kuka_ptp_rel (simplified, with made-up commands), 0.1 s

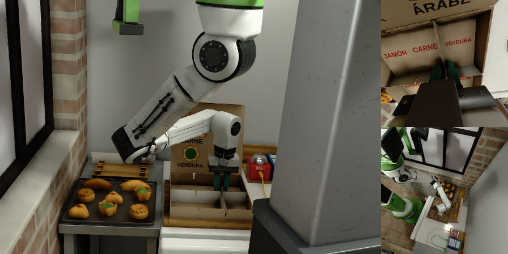R joints -44 43 102 107 -42 -94 -50, 636 -169 50, 1 0 -100, -27 -96 0, 20. Torso joints 601. Base. Camera -514 373 696, 89 -32 -33, -32 -95 7

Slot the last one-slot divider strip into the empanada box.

PTP_REL {A1 0.12, A2 0.22, A3 -0.46, A4 0.63, A5 -0.34, A6 -0.69, A7 -0.24}
